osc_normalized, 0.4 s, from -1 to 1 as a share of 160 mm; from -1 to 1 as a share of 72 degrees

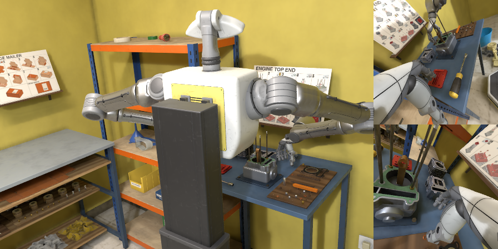R 567 -46 73, -7 0 -100, 53 85 -4, 66, tips 12 10 134, 25 92 136, 6 92 135, -11 92 131. L 337 356 119, 0 0 -100, -75 67 0, 104, tips 9 10 133, 25 -112 135, 6 -113 135, -11 -113 131. Base. Camera -943 -703 817, 73 61 -31, 62 -78 -8

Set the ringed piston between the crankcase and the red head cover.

[0.000, 0.000, 0.000, 0.000, 0.000, 0.000, -0.71, -0.012, -0.086, 0.004, 0.000, 0.090, 0.004, 0.003, 0.084, 0.004, -0.004, -0.241, -0.154, 0.000, 0.000, 0.000, 0.000, 0.000, 0.000, -1.00, 0.000, 0.000, 0.000, 0.000, 0.000, 0.000, 0.000, 0.000, 0.000, 0.000, 0.000, 0.000, 0.000, 0.000, 0.000]
